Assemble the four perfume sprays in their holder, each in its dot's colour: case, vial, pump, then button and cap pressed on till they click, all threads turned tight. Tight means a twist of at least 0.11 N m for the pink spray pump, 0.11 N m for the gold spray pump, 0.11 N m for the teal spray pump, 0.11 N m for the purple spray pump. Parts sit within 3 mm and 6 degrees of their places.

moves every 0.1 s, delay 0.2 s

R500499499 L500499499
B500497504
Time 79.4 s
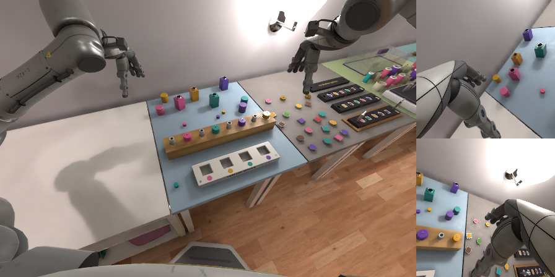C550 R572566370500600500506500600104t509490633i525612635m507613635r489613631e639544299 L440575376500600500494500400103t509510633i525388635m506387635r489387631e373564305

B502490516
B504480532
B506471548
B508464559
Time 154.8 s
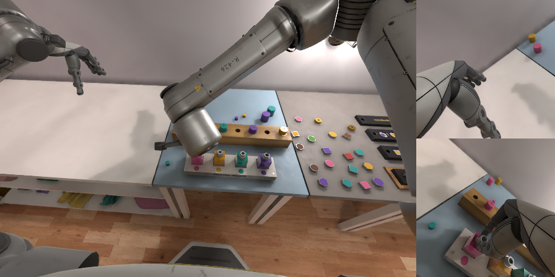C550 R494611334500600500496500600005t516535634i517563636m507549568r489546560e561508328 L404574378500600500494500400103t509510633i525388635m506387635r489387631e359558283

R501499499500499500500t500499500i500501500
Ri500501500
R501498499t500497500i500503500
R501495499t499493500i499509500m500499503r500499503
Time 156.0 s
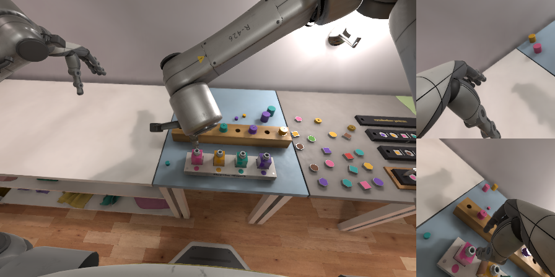C550 R494598337500600500495500600021t514525634i516577636m507547579r489544571e565499325 L404574378500600500494500400103t509510633i525388635m506387635r489387631e359558283

hold
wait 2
Rt499496501i500505501m499500505
Rt497486502i500516502m499505524
Rt496475501i504523501m497530547
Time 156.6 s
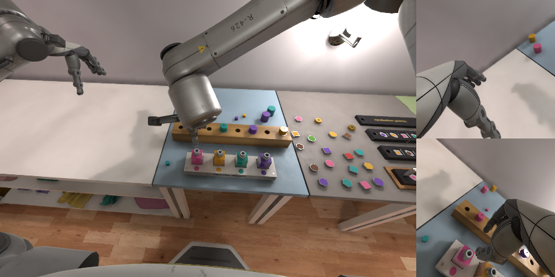C550 R494596338500600500495500600021t514525634i516577636m507547580r489543571e566497324 L404574378500600500494500400103t509510633i525388635m506387635r489387631e359558283

Rt496472498i506527498m497555547
Rt497478497i506518498m499554530
Ri506511498m503535508
Rm503517501
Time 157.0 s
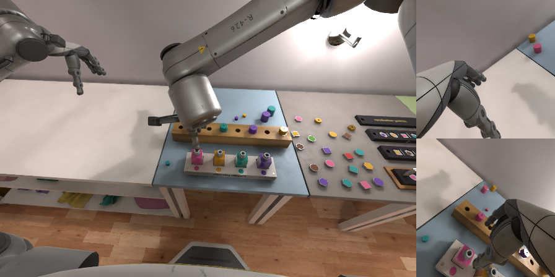C550 R494596338500600500495500600069t510502635i520601637m503573627r489543571e566498324 L404574378500600500494500400103t509510633i525388635m506387635r489387631e359558283

hold
R501500500t501504501i501500500m501497500
R500502505500499501500t501507501i500496501m500491500
R499505512500498501500t502510500i500492500m500489499
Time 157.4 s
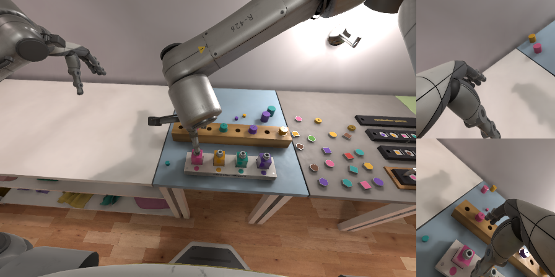C550 R494596338500600500495500600104t509490633i525612635m506611636r489543571e566498324 L404574378500600500494500400103t509510633i525388635m506387635r489387631e359558283

R499508522500496500500t502510500i500491500m500490500
R498511529500494500500t502510500m500490500
R497513536500493501500t502510500i500494499m500489500
R496514539501492501500t502511500i500492499m500489500
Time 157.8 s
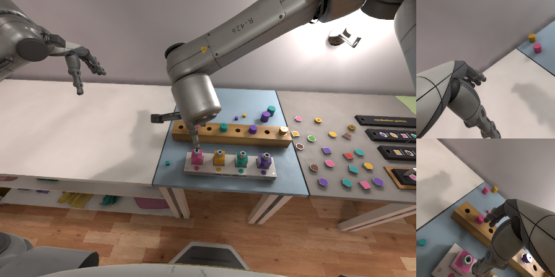C550 R493598343500600500492500600084t510500634i525602636m507600635r489543571e568500325 L404574378500600500494500400103t509510633i525388635m506387635r489387631e359558283

R497513539501492501500t502511500i500490500m500495500
R497511535501493500500t501504500i500490500m500495500
R498508527501495500500t500503500i500495500m500497500
R498506519501496501500t500503500i500495500
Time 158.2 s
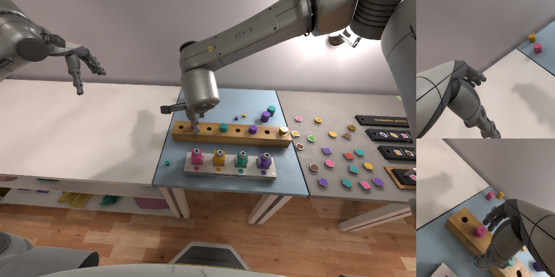C550 R491604358500600499481501598060t512513634i525593635m507587635r489543571e570508328 L404574378500600500494500400103t509510633i525388635m506387635r489387631e359558283

R499502510t500501500i500499500
Rt500505500i500496500m500497500r500500499
R501499499t500501500i500498500m500499500r500500501
Rt500503500m500498500r499500500
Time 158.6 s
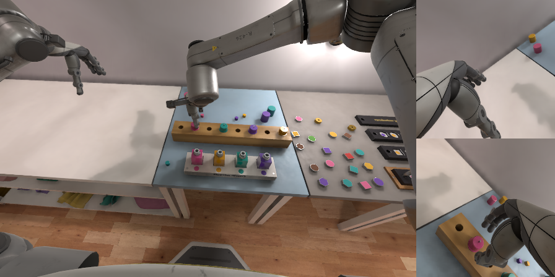C550 R490607367500600500476500597052t513517634i525586635m506584635r489543571e571512330 L404574378500600500494500400103t509510633i525388635m506387635r489387631e359558283

R501500499t500501500i500499500r500500501
R501505499t501504500i500495500m500495500
R501511498t501504500
R501514498t501504500i500495500m500495500
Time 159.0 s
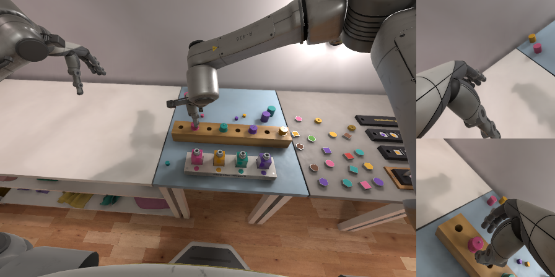C550 R490607368500600500476500597047t513519634i525584635m506582635r489543571e571513330 L404574378500600500494500400103t509510633i525388635m506387635r489387631e359558283

R501514499t501504500i500495500m500495500e494508503
R501512499500500500500i500495500m500495500
R501508499t501503500i500495500m500495500
R501504499t501503500i500495500m500495500
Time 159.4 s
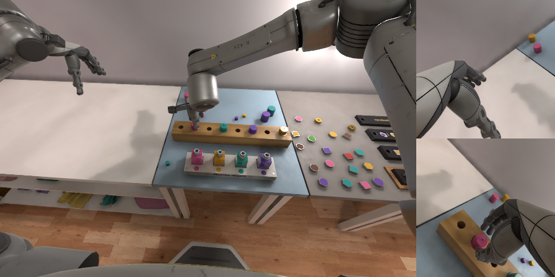C550 R490612367500600500476500597037t514524634i525578635m506576635r489543572e570516331 L404574378500600500494500400103t509510633i525388635m506387635r489387631e359558283

Rt501503500i500495500m500495500
Rt501503500i500495500m500495500
Rt501504500i500495500m500495500
Rt500499500i500495500m501500500
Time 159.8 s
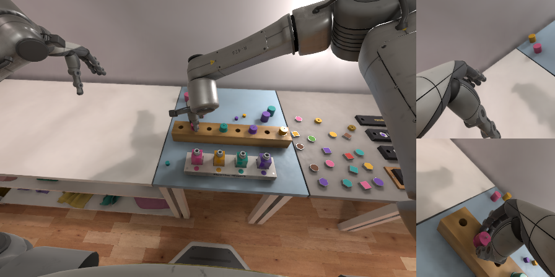C550 R490615367500600500476500597027t515527634i525571635m506570635r489543572e569517331 L404574378500600500494500400103t509510633i525388635m506387635r489387631e359558283

Rt500504499i500498499m500498499e485485496
Rt501513497i499495498m500494497r500500497e471469491
Rt502521494i499493497m499491496e461463487
R500499498t501516496i499494498m500493497r500500497e458466484
